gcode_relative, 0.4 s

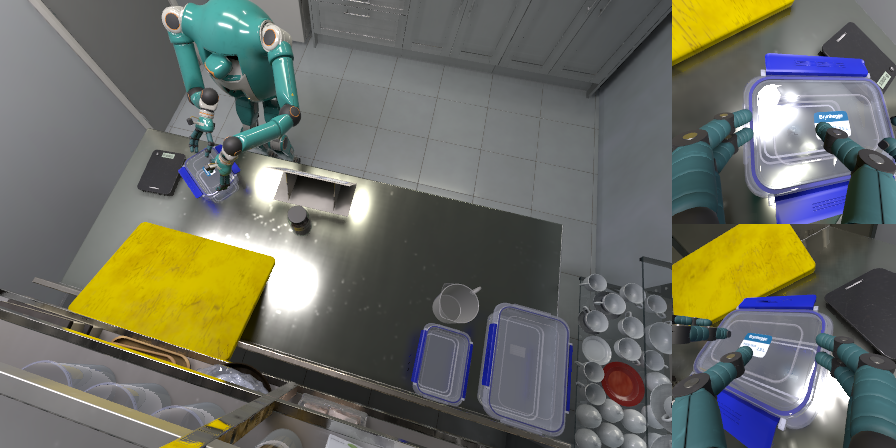R 526 32 990, 84 -2 -54, -21 -93 -29, 70, tips 0 -44 145, 12 43 147, -12 43 147. L 629 154 985, 30 -49 -82, -67 -72 18, 69, tips 0 44 145, 12 -42 146, -12 -42 147. Base. Camera 1113 895 2246, -33 -14 -93, -31 95 -4

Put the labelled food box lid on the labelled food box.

T1 G91 G1 X-5.5 Y-23.3 Z15.4 A0.0 B0.1 C-2.7 S59.1
T1 M100 (middle) 0.0 1.2 -0.2
T2 G91 G1 X25.3 Y11.3 Z17.5 A-0.2 B-0.1 C-2.7 S57.2
